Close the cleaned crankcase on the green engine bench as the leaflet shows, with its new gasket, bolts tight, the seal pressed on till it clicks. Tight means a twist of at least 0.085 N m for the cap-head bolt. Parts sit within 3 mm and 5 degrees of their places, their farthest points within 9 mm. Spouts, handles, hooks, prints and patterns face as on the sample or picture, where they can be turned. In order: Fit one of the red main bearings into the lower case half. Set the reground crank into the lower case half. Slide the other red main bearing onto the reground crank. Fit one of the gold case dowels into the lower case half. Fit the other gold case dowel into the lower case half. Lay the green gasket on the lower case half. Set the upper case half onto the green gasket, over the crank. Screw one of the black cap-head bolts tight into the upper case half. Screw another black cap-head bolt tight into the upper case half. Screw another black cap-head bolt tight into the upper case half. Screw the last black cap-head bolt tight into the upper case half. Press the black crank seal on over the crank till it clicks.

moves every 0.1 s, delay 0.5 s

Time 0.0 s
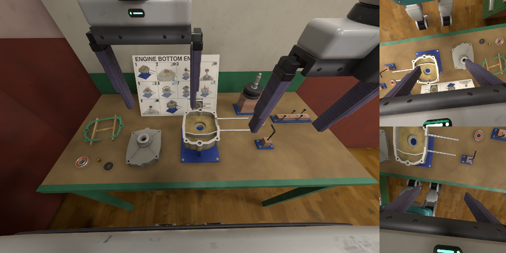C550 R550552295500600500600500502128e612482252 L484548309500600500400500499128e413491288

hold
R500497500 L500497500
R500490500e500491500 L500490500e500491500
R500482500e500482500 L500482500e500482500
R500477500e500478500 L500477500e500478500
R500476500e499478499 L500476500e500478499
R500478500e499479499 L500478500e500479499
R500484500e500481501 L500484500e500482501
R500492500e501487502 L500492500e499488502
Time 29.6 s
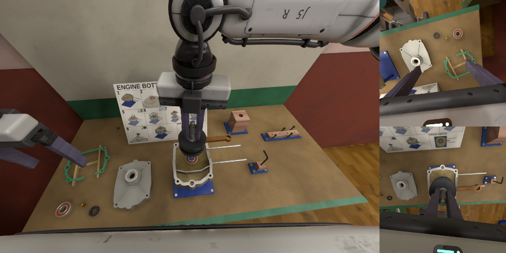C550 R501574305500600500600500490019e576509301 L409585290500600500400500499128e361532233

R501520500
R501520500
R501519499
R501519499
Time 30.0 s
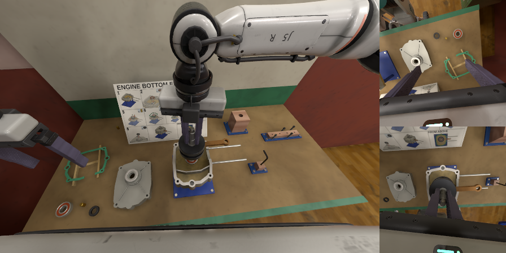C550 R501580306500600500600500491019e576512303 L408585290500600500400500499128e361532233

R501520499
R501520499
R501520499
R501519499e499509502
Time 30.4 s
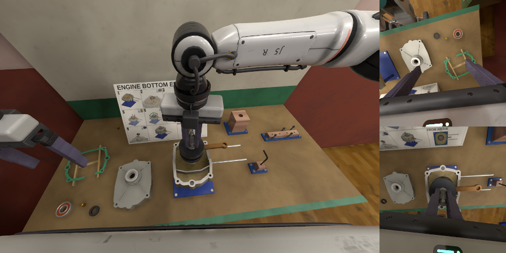C550 R501586306500600500600500491019e576515304 L409585290500600500400500499128e361532233

R501519499e499509502
R501519499e498509502
R501519499e499509502
R501515499e499506501
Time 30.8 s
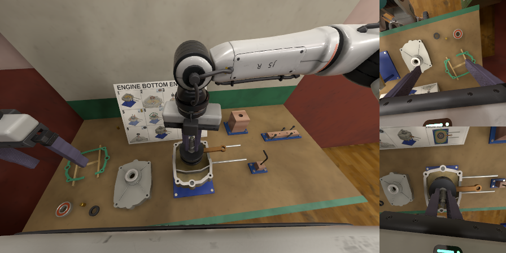C550 R501592306500600501600500491019e576518304 L408585290500600500400500499128e361532233

R501514499e498506501
Re499506501
hold
hold
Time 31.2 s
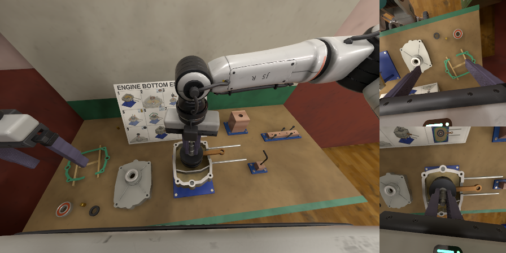C550 R501597306500600500600500491019e576521305 L409585290500600500400500499128e361532234

R501510499 L493505500500504500500
R501505499 L486511497500509500460
R500500499 L477520492500516500460
R500501499499500500518 L471529487500522500460e503517464
R500500499 L470536480500526500460e505519457
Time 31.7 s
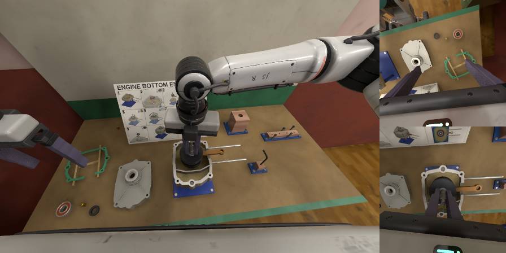C550 R501597306500600501600500490019e575521305 L408585290500600500400500499128e361532234

R500498499 L472541475500528501474e509519456
R500491499 L477544471500527501500
R500480499 L483544471501524501500
R501467500 L488544474500520501500
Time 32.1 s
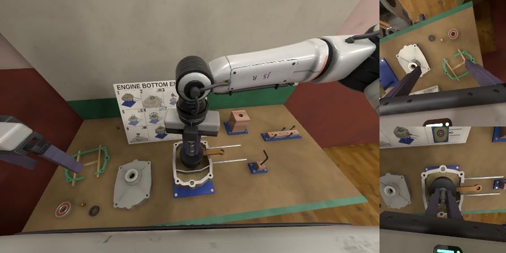C550 R501597306500600501600500491019e576521305 L403590288500600500401500513117e361535226

R502458500e502476494 L493540481500515500500e508501481
R507458501500501500500 L497530489500508500500e504501491
R516464501500504500500 L498520495500503501500e500499498
R533476503500508499500 L500510498
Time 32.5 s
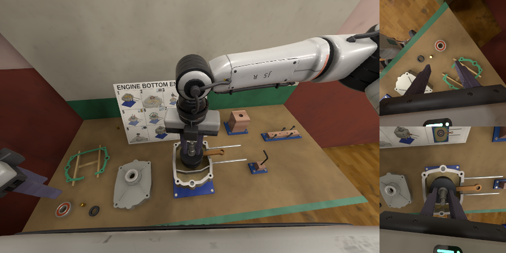C550 R501595306500600500600500491037e576520304 L390608278501600500414501551070e365543207

R549487505500511499500 L500502500500500500500
R557495505499513500500
R559502505499514500500e551507474
R559507506500514499500
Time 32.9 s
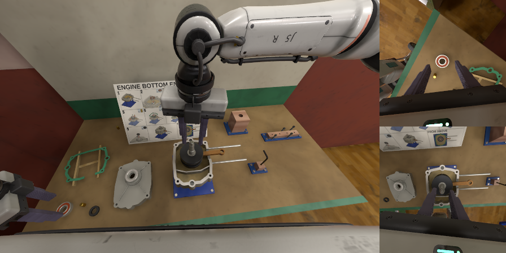C550 R503578306499600500599501490037e578511302 L387625269500600500428500569070e368544197

R559509506500514499500
R559511505500514499500
R559512506500513499500
R558513506500513499500
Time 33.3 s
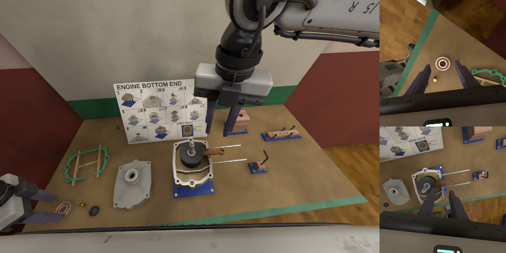C550 R522571307499600500597501474037e596510294 L386627268500600500429500570070e368543198

R557514505500514499500e527513461
R558516505500514499500
R557515506500513500500
R557516506500513500500
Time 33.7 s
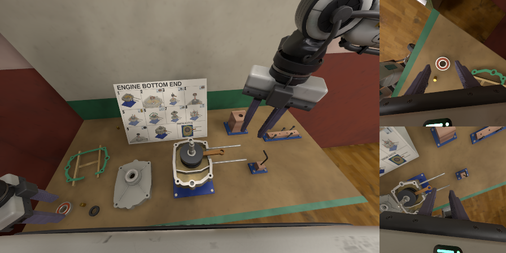C550 R549575309499600500589501454037e617517279 L386628269500600500428500570070e368543198

R557517506500514499500
R553516505500513499500
R547515505500511499500
R535511504500508499500
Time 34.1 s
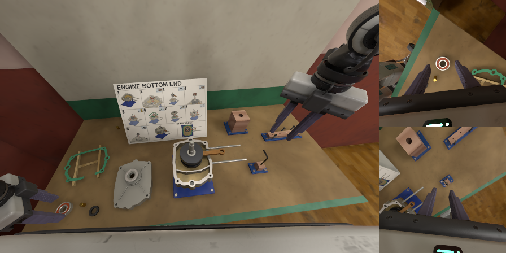C550 R575581312499600500577501436037e630524261 L386627269500600500428500570070e368543198

R522507503500505499500
R510503502
hold
hold
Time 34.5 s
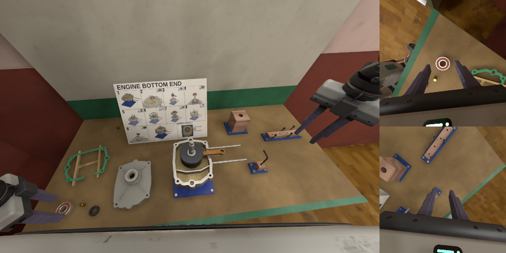C550 R600588314499600500562501422037e635530248 L386627269500600500428500570070e368543198

hold
hold
hold
R499500501
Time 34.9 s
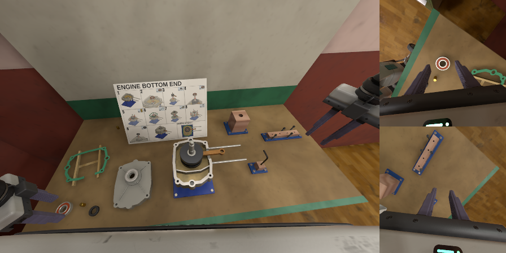C550 R611592315499600500555500417037e636531244 L386627269500600500428500570070e368543198

hold
hold
hold
L500507501
L500514501
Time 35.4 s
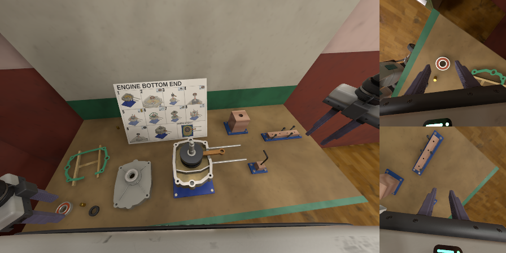C550 R611592315500600500555500417037e636531245 L386627269500600500428500570070e368543198

L500516500
L500515500e496493508
L500510500e496491507
L501506500e498496503
hold
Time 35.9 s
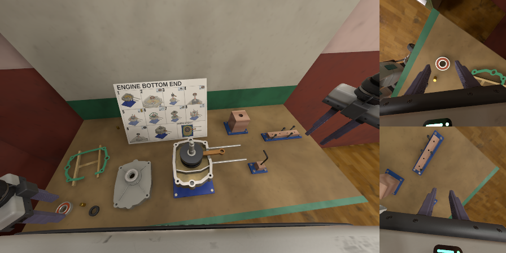C550 R611592315500600500556500417037e635531245 L386629269500600500428500570070e368543198

hold
hold
L500500500500500500460
L500500500500500500460
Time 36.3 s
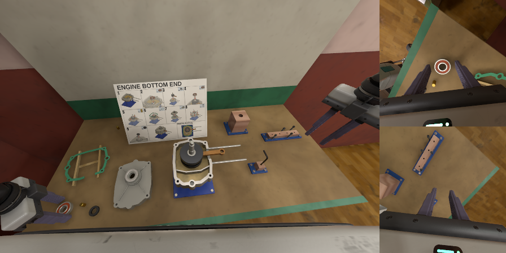C550 R611592315500600500556500417037e636531245 L386635269500600500428500570070e366540202

L500500500500500500460
hold
L500500500500500500460
L500500500500500500460
L500500500500500500490
L500500500500500500490
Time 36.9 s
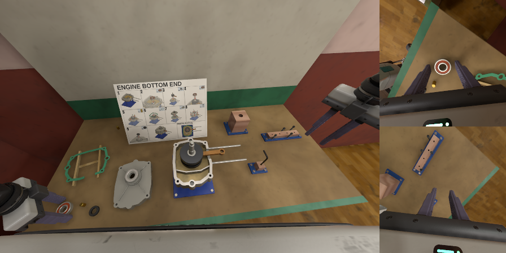C550 R611592315500600500556500417037e636531245 L387636269500600500428500570070e366540202

L500500500500500500490
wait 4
L500491501
L501481503
L508470510
L514460520e495503515
L520458529
L525461534
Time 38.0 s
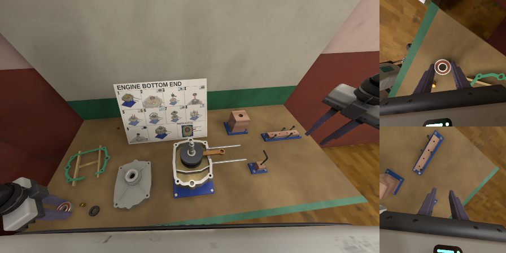C550 R611592315500600500556500417037e636531245 L387636269500600500428500570045e366540202

L530464536
L533466537
L535469536
L538471535
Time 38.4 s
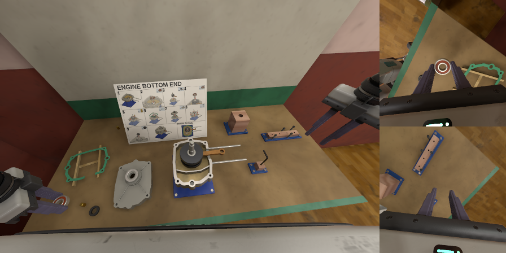C550 R611592315500600500556500417037e636531245 L390623274500600500428500570045e366541204

L541471533
L543472530
L546474527e520477552
L549475524e525474549
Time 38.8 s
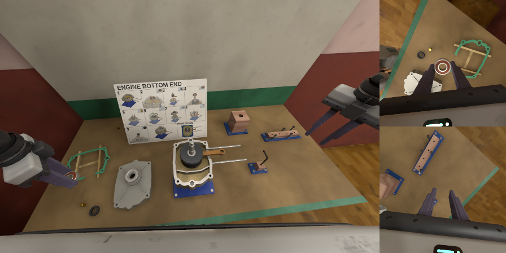C550 R611592315500600500556500417037e636531245 L403606289500600500428500570045e361536227

L551476520e529475545
L553477516e533478542
L554479512e535480538
L555480507e538481534
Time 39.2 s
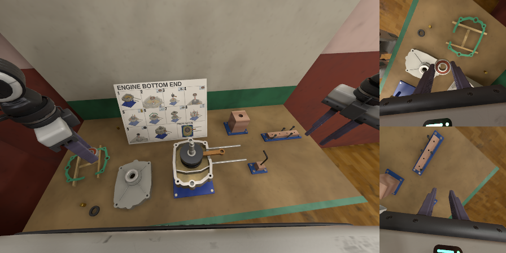C550 R611592315500600500556500417037e636531245 L421593303499600499428500570045e366526253

L557482502e541482531
L558484499e543483527
L558487495e545484523
L557489491e546487520
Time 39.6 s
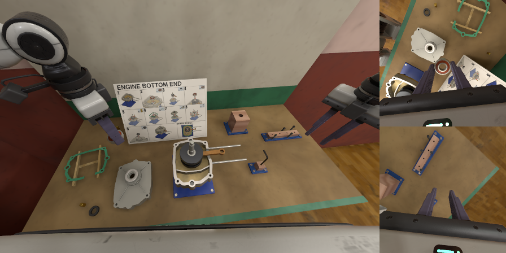C550 R611592315500600500556500417037e636531245 L441584312499600499428500570045e379515275

R500500500 L556493487501500499500e546489516
L553499485e545492513
L542506487e537498510
L529513490e525502507
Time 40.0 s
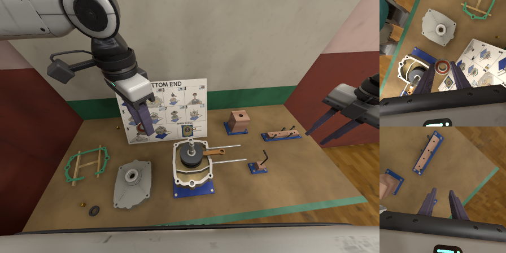C550 R611592315500600500556500417037e636531245 L469574314499600500428500570045e399506289

L514517495
L503516499
L499509500
hold
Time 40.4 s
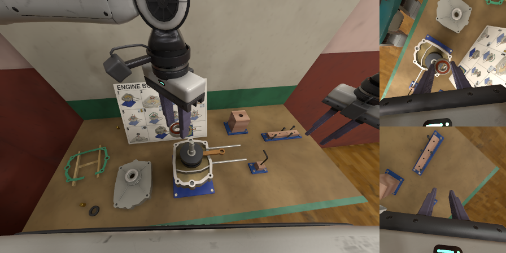C550 R611592315500600500556500417037e636531245 L494571308499600500428499570045e420501296

L500500500
hold
L500501500
L499506500
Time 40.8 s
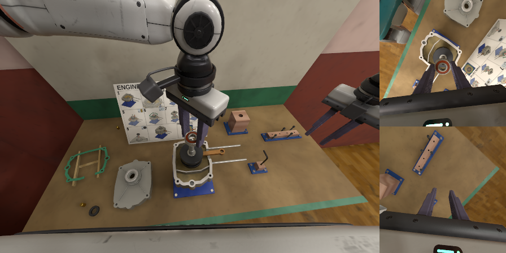C550 R610592315500600500556500417037e635531245 L502577305500600500428500570045e427503299

L499511500
L499516500
L500519500
L501521500
L500520500
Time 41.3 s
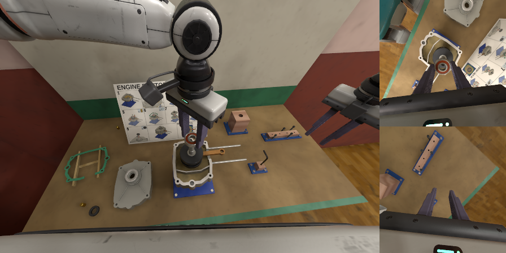C550 R611592315500600500556500417037e636531245 L502579305500600500428500570045e427504299

L500517500
L500513500e502503501
L500510500
L500509500
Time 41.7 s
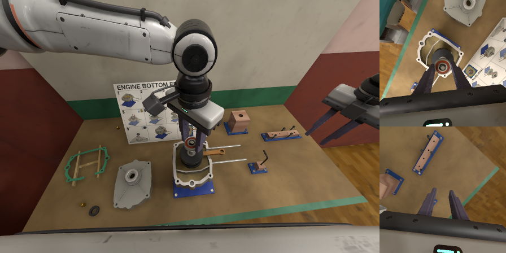C550 R611592315500600500556500417037e636531245 L502586305500600500428500570045e427507300

L500513500
L500516500
L500516500
L500516500
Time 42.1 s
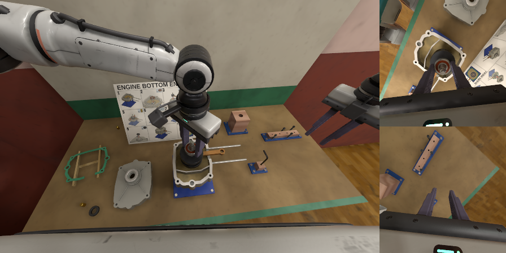C550 R611592315500600500556500417037e636531245 L502593305500600500428500570045e428510302

L500516500
L500515500
hold
hold
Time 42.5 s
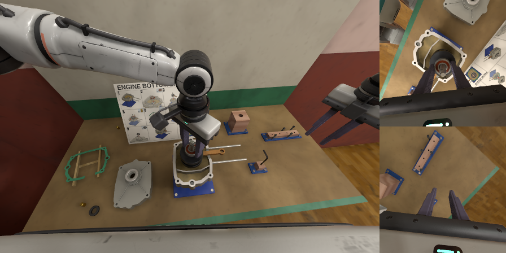C550 R611592315500600500556500417037e636531245 L502595306500600501428499570045e428511302

L500511500
L500507500
L500503500
L500501500499500500515
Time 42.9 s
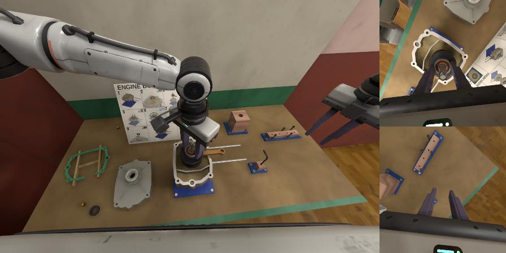C550 R611592315500600500556500417037e636531245 L502597306500600501428500570045e429512303

L500500500
hold
hold
hold
hold
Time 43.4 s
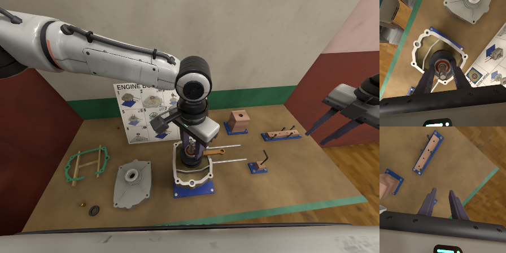C550 R611592315500600500556500417037e636531245 L502597306500600501428500570045e428512302

L500498500
L500490500
L500480500
L499467500e498480493
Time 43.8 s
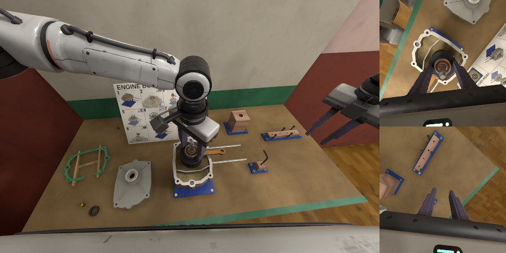C550 R611592315500600500556500417037e636531245 L501597305500600500428500570060e428512302

L498458501e496477491
L487461507
L474470513
L460481521
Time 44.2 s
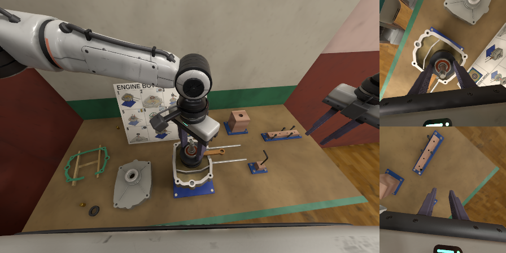C550 R611592315500600500556500417037e636531245 L501596305500600500428500570060e428512302

L450492527500500501474
L446501529e459509487
L445507529e461510485
L446511528e465513485
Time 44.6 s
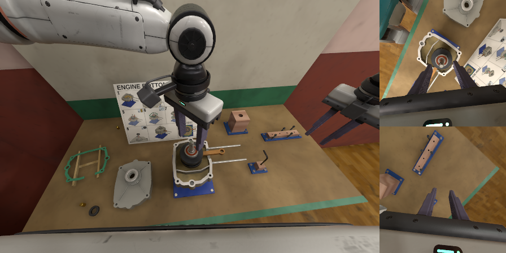C550 R610592315500600500556500417037e635531245 L499579307500600500428500570060e424504299

L447513528e470514486
L447515528e474514487
L448518528e477516488
L449520528e481515489
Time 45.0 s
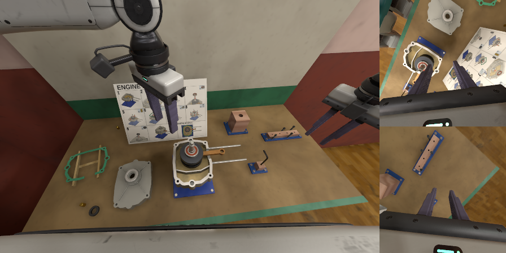C550 R611592315500600500556500417037e636531245 L479574318500600500428500570050e407506294

L449522527e485514491
L450524527e488515493
L451527526e492515496
L452530525e496515500
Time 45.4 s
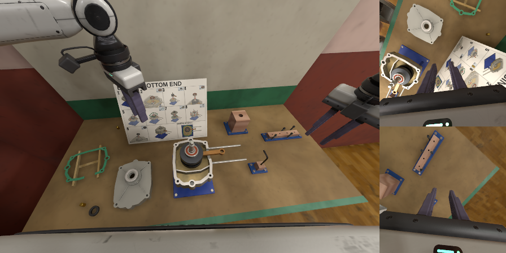C550 R611592315500600500556500417037e636531245 L458579329500600500428501570034e393512287

L454532525e498516501
L457537524e502518505
L462541522e505519506
L471544517
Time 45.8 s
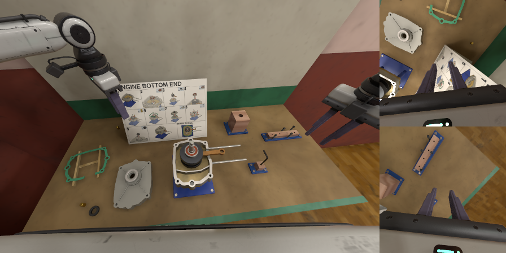C550 R611592315500600500556500417037e636531245 L435588342500600499428501570034e386519284

L480545512
L490536507
L498523503
L501511501
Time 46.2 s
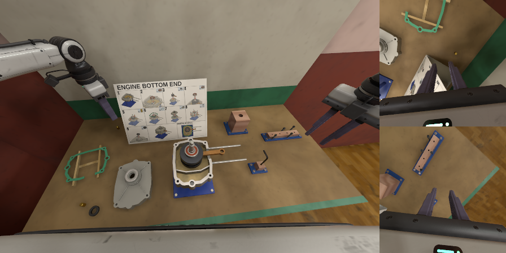C550 R611592315500600500556500417037e636531245 L413602353500600499428501570034e386527285

hold
hold
hold
L502506505500500500489
